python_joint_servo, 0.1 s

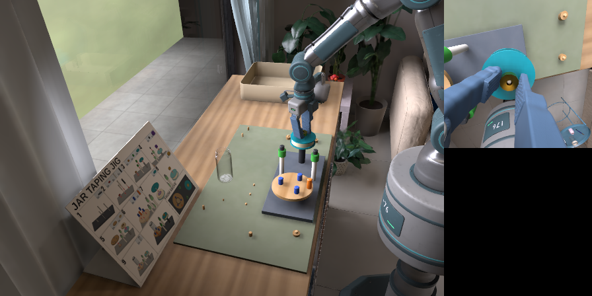R joints 30 18 119 -10 46 -154, 392 -243 155, -10 -8 -99, -75 -65 13, 27. Torso joints 228. Base. Camera 677 841 856, 1 -82 -57, -100 4 -8
arm.servo_j([0.524, 0.306, 2.085, -0.168, 0.807, -2.684])
arm.gripper.move(0.027)
torso.move(0.228)
base.move(0.000, 0.000, 0.000)

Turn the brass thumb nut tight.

arm.servo_j([0.528, 0.309, 2.077, -0.156, 0.824, -2.592])
arm.gripper.move(0.015)
